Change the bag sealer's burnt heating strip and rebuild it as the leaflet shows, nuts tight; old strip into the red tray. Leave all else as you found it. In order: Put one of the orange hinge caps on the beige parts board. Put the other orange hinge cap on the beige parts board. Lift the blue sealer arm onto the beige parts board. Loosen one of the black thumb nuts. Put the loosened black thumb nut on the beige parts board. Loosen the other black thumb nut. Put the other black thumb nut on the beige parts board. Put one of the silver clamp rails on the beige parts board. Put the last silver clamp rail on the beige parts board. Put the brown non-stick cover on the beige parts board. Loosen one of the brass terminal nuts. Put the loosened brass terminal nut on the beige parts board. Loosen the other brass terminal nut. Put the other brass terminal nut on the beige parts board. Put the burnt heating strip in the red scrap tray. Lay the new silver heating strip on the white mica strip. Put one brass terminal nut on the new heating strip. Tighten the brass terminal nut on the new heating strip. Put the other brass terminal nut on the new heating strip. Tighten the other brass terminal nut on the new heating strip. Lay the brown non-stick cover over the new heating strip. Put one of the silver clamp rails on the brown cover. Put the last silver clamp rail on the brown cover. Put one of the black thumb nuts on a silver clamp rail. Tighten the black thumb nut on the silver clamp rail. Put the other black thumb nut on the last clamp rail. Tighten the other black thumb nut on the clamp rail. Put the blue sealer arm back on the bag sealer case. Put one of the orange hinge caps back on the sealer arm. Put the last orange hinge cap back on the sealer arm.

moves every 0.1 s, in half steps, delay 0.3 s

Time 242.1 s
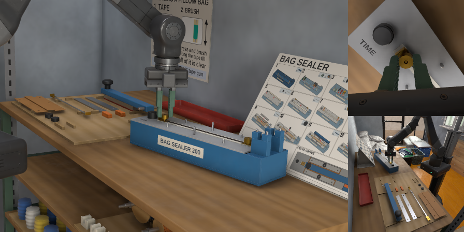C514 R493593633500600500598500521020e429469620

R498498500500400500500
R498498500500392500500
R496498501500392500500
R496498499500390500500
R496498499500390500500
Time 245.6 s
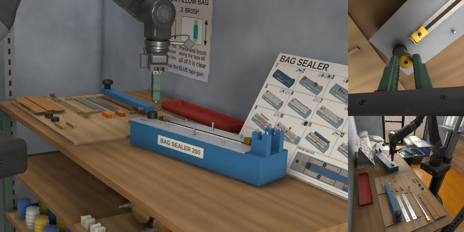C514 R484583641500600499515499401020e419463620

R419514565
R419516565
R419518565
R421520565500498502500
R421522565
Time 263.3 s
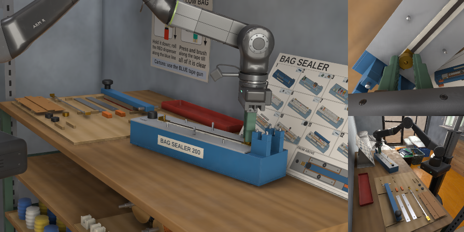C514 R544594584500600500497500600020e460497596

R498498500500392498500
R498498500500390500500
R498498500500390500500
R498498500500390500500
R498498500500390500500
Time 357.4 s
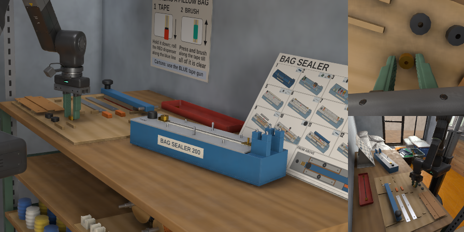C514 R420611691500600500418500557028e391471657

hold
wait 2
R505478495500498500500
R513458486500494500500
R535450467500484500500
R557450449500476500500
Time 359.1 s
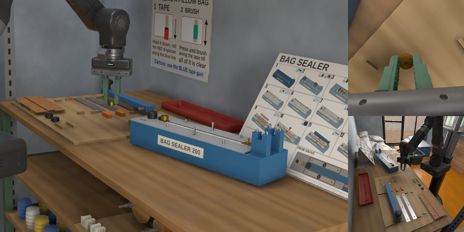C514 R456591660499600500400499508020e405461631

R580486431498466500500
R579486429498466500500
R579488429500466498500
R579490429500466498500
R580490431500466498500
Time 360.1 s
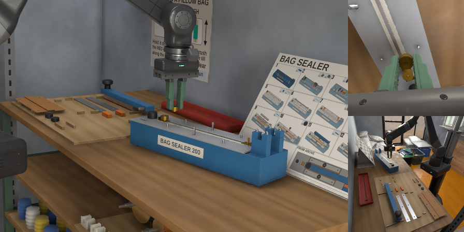C514 R501585620499600500416500446020e429467613

R578496431500466498500
R577498429500466498500
R577500429500466498500
R578502431500468498500
R569506439500472498500
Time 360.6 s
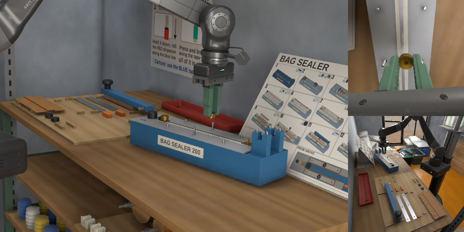C514 R524584601499600500438500421020e443477604

R555512449500476498500
R532518469500484498500
R510520489
R500512500
hold
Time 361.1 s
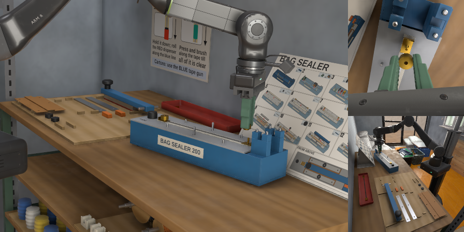C514 R543586584499600500462500408020e457492596

R496498499500500500500
hold
hold
R498498500
R498500500
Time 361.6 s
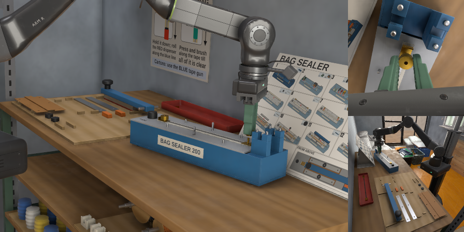C514 R544589583500600500463500407020e459495595

R497504503
R497506503
R497508503
R498510500
R498510499
R498508499
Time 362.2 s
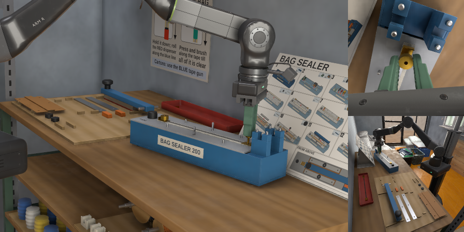C514 R544590584500600500463500407020e459495596

R496508501
R496506501
hold
hold
R498500499500548500500
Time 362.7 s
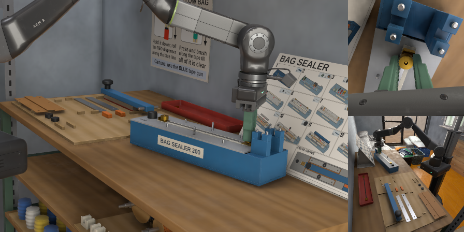C514 R544593584500600500463500407020e460496596

R498500499500596500500
R498500499500610500500
R498500499500612500500
R498500499500614500500
R498500499500614500500
R496500499500612500500
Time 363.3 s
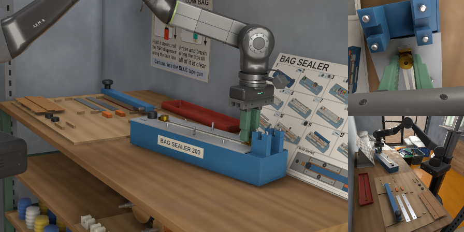C514 R544593584500600500419500442020e460497596

R496500499500612500500
R496500499500612500500
R496500501500614500500
R496500501500614500500
R496500501500612500500
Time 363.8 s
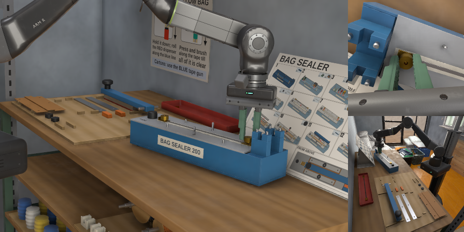C514 R544593584500600500410500544020e460496596

R498500500500612500500
R498500500502612500500
R498500500502612500500
R498500500500612500500
R498500500500612500500
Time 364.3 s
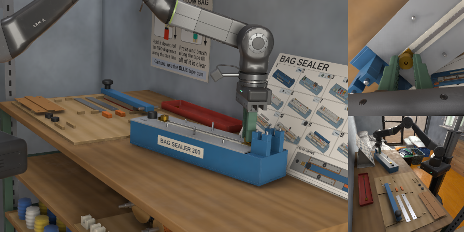C514 R544593584500600500497500600020e460496596

R498500500502612500500
R498500500500612500500
R498500500500610500500
R498500500500610500500
R498500499500612500500
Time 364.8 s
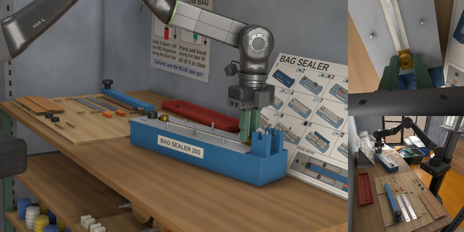C514 R544594584500600500587500550020e460496596

R498500499500612500500
R498500499500612500500
R498500499500612500500
R498500499500604500510
R498500499500564500509
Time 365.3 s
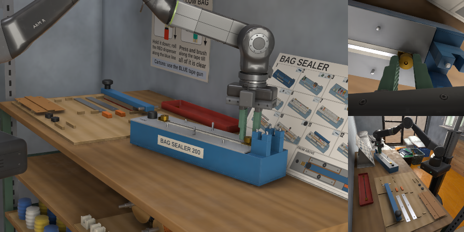C514 R544594584500600500585500448020e460497596

R498500500500522500500
hold
hold
hold
R496498499500492498500
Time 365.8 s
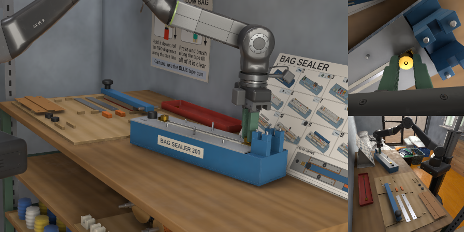C514 R544594584500600500529500404020e460497596

R496498499500452498500
R498498500500410500500
R498498500500394500500
R498498499500392500500
R498496499500390500500
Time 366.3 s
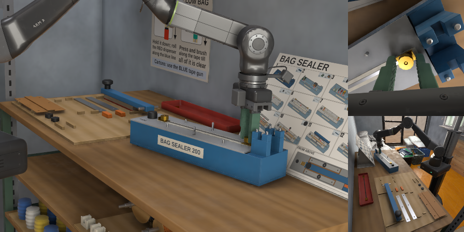C514 R544594584500600500544500410029e460496596

R498498500500390500500
R498498500502390500500
R496498501500390500500
R496496499500392500500
R498496500500392500500
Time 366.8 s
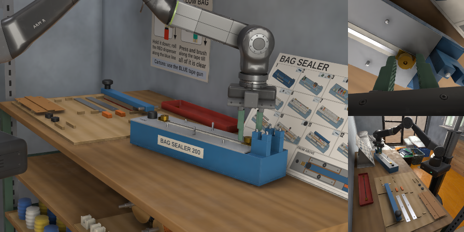C514 R544594584500600500600500493029e460497596

R498498499500390500500
R496498501500390500500
R496498501500390500500
R498498500500390500500
R498498499500390500500
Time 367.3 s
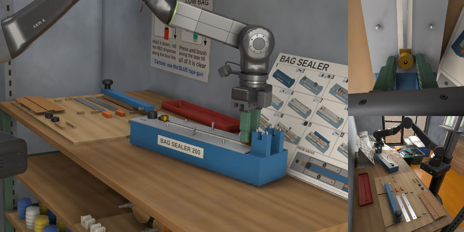C514 R544594584500600500555500583029e460497596

R498498499500392500500
R496496499500392500500
R496496501500390500500
R496498501500390500500
R498498500500390498500
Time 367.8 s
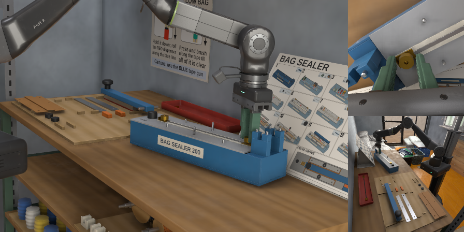C514 R544594584500600500455500589029e460497596

R498498499500390498500
R498496499500392500500
R498498500500392500500
R498498500500390500500
R496498501500390500500
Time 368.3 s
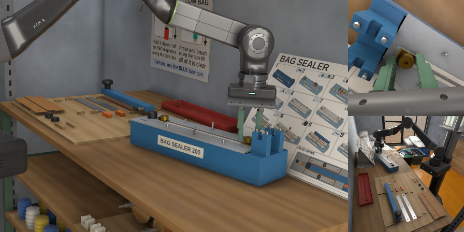C514 R544594584500600500401500514029e460496596

R496498499500398500472
R496498499500438500500
R498496500500480500500
hold
hold
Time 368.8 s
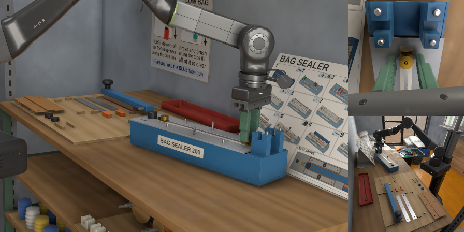C514 R544594584499600500446499416029e460497596

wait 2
R498496499500546498500
R498496499500594498500
R498496499500608500500
R498496499500608500500
R498496499500610500500
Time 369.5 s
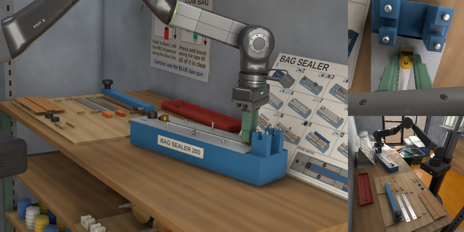C514 R544594584500600500441499419020e460496596

R498496500500610500500
R498496500500610500500
R498496500500610500500
R498496499500610500500
R498496499500610500500
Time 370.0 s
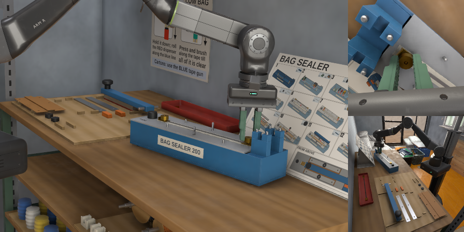C514 R544594584500600500401500511020e460497596

R498496499500608500500
R498496499500608500500
R498496499500610500500
R498496500500610500500
R498496500500610500500
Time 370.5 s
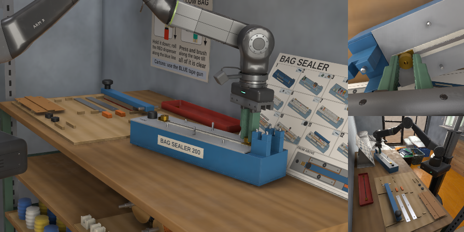C514 R544594584500600500461500592020e460496596

R498496500500610500500
R498496499500610500500
R498496499500610500500
R498496499500610500500
R498496499500608500500
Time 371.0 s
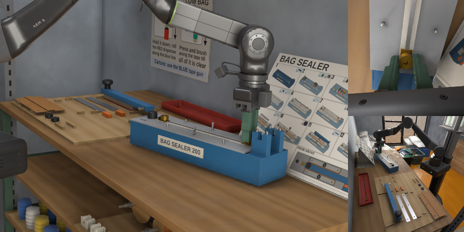C514 R544594584500600500561500579020e460496596

R498496500500608500500
R498496500500610500500
R498496500500610500500
R498496499500610500500
R498496499500610500500
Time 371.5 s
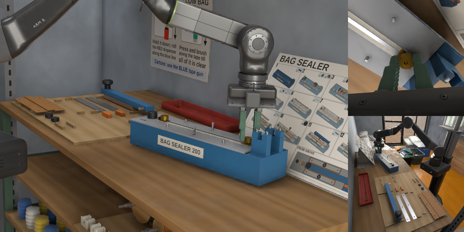C514 R544594584500600500599500486020e460496596

R498496499500602500510
R498496500500562500509
R498496500500520500500
hold
R496498499500492500500
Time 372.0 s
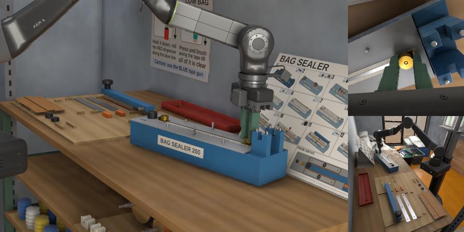C514 R544594584500600500538500408020e460496596

R496500499500454500500
R496498501500412500500
R498498500500394500500
R498498500500390500500
R496498499500390500500
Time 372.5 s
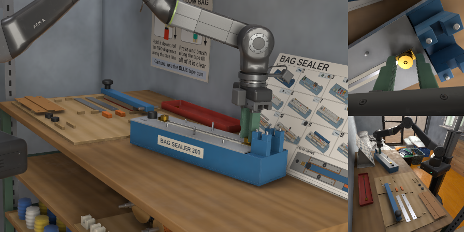C514 R544594584500600500544500410029e460496596

R496498499500390500500
R498498500500390500500
R498498500500390500500
R498498500500390500500
R498498499500392500500
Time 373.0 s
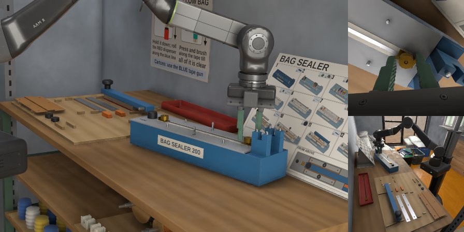C514 R544594584500600500600500493029e460496596

R496498499500392500500
R496498501500390500500
R498498500500390500500
R498498500500390500500
R498498499500390500500
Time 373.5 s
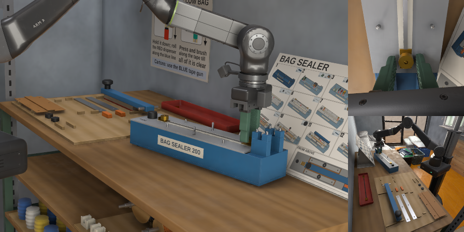C514 R544594584500600500555500583029e460496596

R496496499500392500500
R496496501500392500500
R498498500500390500500
R498498500500390500500
R496498499500390498500
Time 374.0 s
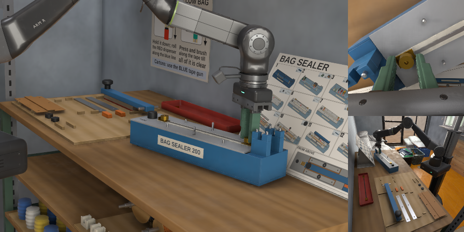C514 R544594584500600500455500589029e460496596

R496498499500390498500
R498498500500392500500
R498498500500392500500
R498498500500390500500
R498496499500390500500
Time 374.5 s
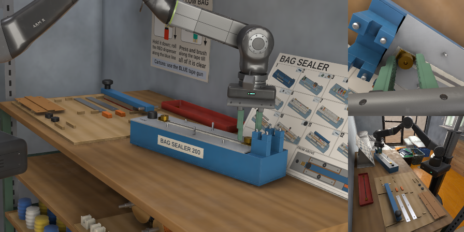C514 R544594584500600500400500504029e460496596

R498498499500398498472
R496498499500438498500
R496496501500480500500
hold
hold
